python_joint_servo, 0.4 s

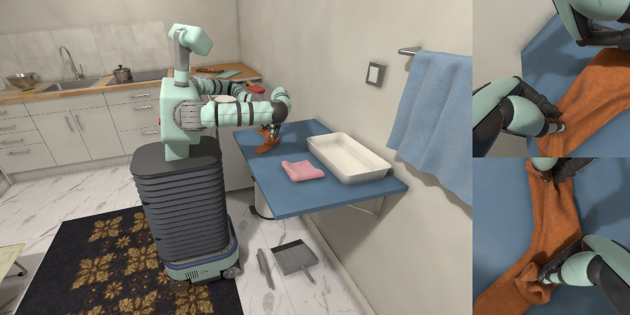R joints 94 32 -78 83 132 -115 66, 460 -53 886, -55 -50 -66, 49 45 -75, 0, tips 11 41 104, 18 39 104, 3 46 106. L joints 76 45 -69 123 79 -120 139, 474 82 867, 0 0 -100, -99 -15 0, 0, tips 13 -33 105, 18 -44 106, 2 -41 105. Torso joints 193. Base. Camera 69 -1074 1436, 17 84 -52, 97 -23 -7
right.servo_j([1.643, 0.564, -1.353, 1.445, 2.302, -2.013, 1.149])
right.gripper.move(0.000)
right.move_thumb(0.011, 0.041, 0.104)
right.move_index(0.018, 0.039, 0.104)
right.move_middle(0.003, 0.046, 0.106)
left.servo_j([1.321, 0.790, -1.209, 2.143, 1.385, -2.100, 2.417])
left.gripper.move(0.000)
left.move_thumb(0.013, -0.033, 0.105)
left.move_index(0.018, -0.044, 0.106)
left.move_middle(0.002, -0.041, 0.105)
torso.move(0.193)
base.move(0.000, 0.000, 0.000)

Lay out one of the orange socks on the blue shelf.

right.servo_j([1.637, 0.566, -1.350, 1.448, 2.290, -2.007, 1.145])
right.move_thumb(0.016, 0.069, 0.090)
right.move_index(0.016, 0.023, 0.095)
right.move_middle(0.004, 0.035, 0.101)
left.servo_j([1.317, 0.787, -1.210, 2.137, 1.378, -2.095, 2.412])
left.move_thumb(0.017, -0.064, 0.091)
left.move_index(0.016, -0.024, 0.096)
left.move_middle(0.004, -0.033, 0.100)
